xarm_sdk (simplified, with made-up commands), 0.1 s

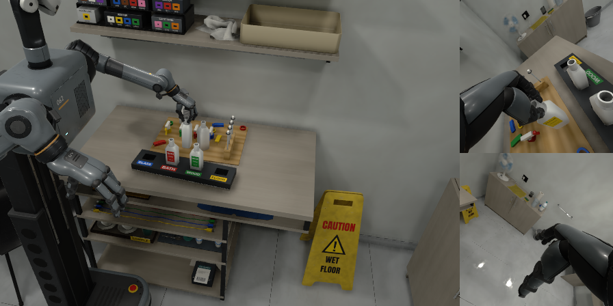R 391 -409 1434, 0 0 -100, 100 0 0, 96, tips 17 -13 122, 29 106 123, 6 107 125, -18 107 121. L 340 545 1034, 0 1 -100, -100 -2 0, 13, tips 17 -31 123, 24 -57 125, 6 -63 124, -14 -43 57. Base. Camera 758 -987 2051, -11 79 -61, 99 16 4
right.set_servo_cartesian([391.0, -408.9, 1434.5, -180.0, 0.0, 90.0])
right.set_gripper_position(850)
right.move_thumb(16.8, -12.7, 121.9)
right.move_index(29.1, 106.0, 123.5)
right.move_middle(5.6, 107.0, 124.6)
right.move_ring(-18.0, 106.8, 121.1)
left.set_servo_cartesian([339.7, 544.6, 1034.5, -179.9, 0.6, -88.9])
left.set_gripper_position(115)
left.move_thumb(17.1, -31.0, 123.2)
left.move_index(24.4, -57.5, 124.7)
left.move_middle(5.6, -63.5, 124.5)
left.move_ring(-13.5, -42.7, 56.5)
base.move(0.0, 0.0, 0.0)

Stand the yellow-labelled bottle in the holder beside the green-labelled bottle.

right.set_servo_cartesian([390.8, -409.3, 1434.4, -180.0, 0.0, 90.0])
left.set_servo_cartesian([351.0, 535.8, 1035.3, -179.9, 0.6, -79.4])
left.set_gripper_position(1)
left.move_thumb(19.1, -49.0, 117.5)
left.move_index(23.5, -47.9, 121.3)
left.move_middle(5.6, -54.3, 121.3)
left.move_ring(-13.4, -42.4, 56.8)
base.move(-0.1, 0.0, 0.0)
